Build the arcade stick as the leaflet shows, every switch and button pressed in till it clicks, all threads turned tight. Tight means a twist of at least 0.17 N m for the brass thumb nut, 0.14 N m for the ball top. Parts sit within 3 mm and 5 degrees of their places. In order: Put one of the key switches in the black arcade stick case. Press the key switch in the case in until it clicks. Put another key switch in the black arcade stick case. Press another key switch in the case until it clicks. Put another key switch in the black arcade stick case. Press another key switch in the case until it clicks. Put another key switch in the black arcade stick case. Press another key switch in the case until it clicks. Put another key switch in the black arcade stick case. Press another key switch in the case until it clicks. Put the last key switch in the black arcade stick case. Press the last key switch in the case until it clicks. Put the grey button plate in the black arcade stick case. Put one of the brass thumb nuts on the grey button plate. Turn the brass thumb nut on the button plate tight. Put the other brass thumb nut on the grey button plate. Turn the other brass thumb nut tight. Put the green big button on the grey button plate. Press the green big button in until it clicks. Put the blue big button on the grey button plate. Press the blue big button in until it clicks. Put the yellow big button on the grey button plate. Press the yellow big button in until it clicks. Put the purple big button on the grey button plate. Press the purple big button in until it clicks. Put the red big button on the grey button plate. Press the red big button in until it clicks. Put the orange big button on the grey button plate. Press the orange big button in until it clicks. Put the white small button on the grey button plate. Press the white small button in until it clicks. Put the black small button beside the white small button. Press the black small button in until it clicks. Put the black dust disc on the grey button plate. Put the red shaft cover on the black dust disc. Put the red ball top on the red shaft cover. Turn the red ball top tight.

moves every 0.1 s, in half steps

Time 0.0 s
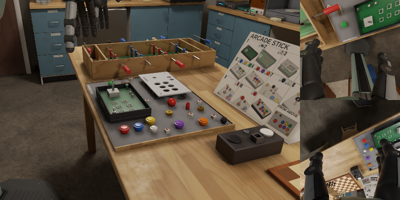C526 R460543417501600500503500600126t500425645i523574647m500574647r477574647e400455374 L454561529500600499497499400126t500576645i523426647m500426647r477426647e421467592

R498498500 L498498500
Li500498499r500498499
Li500490495r500490495
Li500486493r500486493
Li500480489r500480489
Li500485491r500485491
Li500487491r500487491
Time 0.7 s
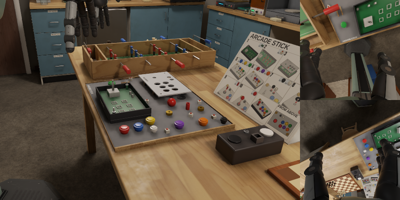C526 R460543417501600500503500600126t500425645i523574647m500574647r477574647e400455374 L454561529500600499497499400126t500576645i523406636m500426647r477407636e421467592

Li500491493r500491493
hold
Li500497497r500497497
R496494502 L498494502
R496480502e504482502 L498480502e502484498
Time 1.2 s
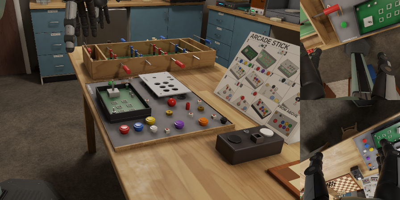C526 R460543417501600500503500600126t500425645i523574647m500574647r477574647e400455374 L454561529500600499497499400126t500576645i523399631m500426647r477399631e421467593

R498462502e504464502 L496464500i500497497r500497497e502466498
R498450500e504454504 L496452500i500497498r500497498e502456498
R496450500e502456504 L496450502e500456498
R498450500e504456504 L498450500e500456498
R498458500e506460504 L498458500e502460498
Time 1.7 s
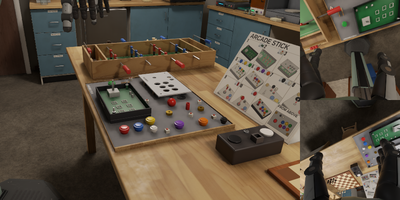C526 R460531417501600500503500600126t500425645i523574647m500574647r477574647e399444374 L454549529501600499497499400126t500576645i523398630m500426647r477398630e421455593

R498462502e506462502 L498462500i500499499r500499499e504462496
R498476502e508470501 L498476502e506470496
hold
hold
hold
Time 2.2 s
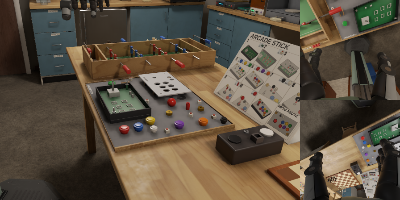C526 R460526417501600500503500600126t500425645i523574647m500574647r477574647e400438374 L454544529500600499497499400126t500576645i523397629m500426647r477397629e421449592

hold
hold
B501498499
B506492496
B512483492
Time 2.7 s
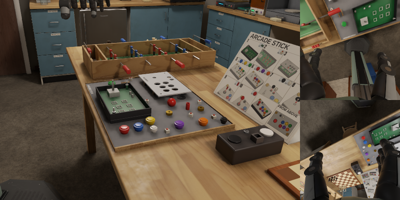C526 R460525415501600499504501600126t500425645i523574647m500574647r477574647e400438372 L455544527501600499496499400126t500576645i523397629m500426647r477397629e423449591

R502502492 B519473488
B525464483
B530457479
B534452477
B536448476
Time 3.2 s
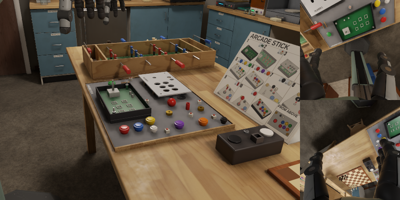C526 R470526382501600500511500599126t500425645i523574647m500574647r477574647e406438348 L472544495500600499489499401126t500576645i523397629m500426647r477397629e442449564

B537445474
B537446474
B536448475
B533453478
B530457480
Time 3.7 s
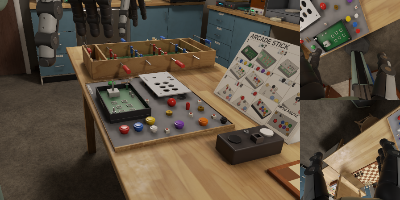C526 R477526341501600500520500598126t500425645i523574647m500574647r477574647e410438313 L490544453500600499480500402126t500576645i523397629m500426647r477397629e466449525

B524465483
B518473487
B513482492
B506492496
hold
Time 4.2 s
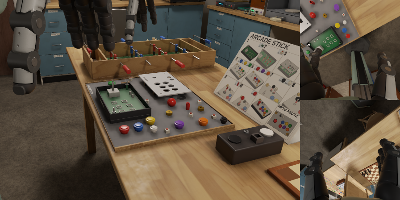C526 R479526325501600500524500597126t500425645i523574647m500574647r477574647e410438297 L495544437500600500476500403126t500576645i523397629m500426647r477397629e476449507

hold
hold
hold
hold
hold
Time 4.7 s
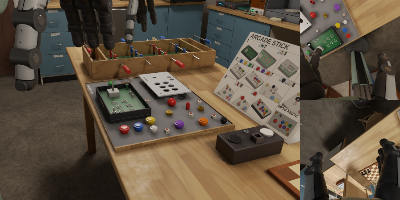C526 R479526326501600500524500597126t500425645i523574647m500574647r477574647e411438297 L495544438500600499476499403126t500576645i523397629m500426647r477397629e476449506

hold
hold
hold
L517502515500482500500t500499500m500501500
L538504528502460500500t500496500m500505500
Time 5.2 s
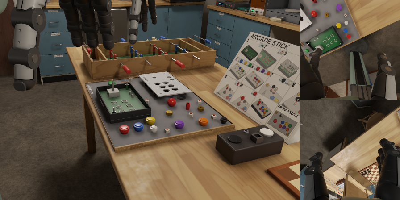C526 R478525326501600500524500597126t500425645i523574647m500574647r477574647e411438297 L498544440500600499486499401126t500575645i523397629m500427647r477397629e476450507

L559508542502440500500t500492500m500508500
L573510551502428498500t500490500m500510500
L581512557502420498500t500489500m500510500
L582510559504416500500t500491500m500510500e506512500
L584512559504414500500t500493500m500511500e507498484
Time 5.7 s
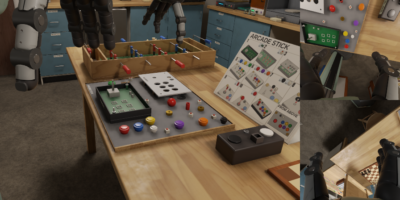C526 R479525327501600499524500597126t500425645i523574647m500574647r477574647e411438297 L519548455498600502555502416101t500561646i523397629m500442647r477397629e477455511

L585510557504414500500t500494500m500511500e511504481
L581514555502414500500t500494499m500511500e517520481
L575522553502416500500t500493499m500511500
L565538546502428500500t500493499m500511500
L552558535500446500500t500492500m500512500
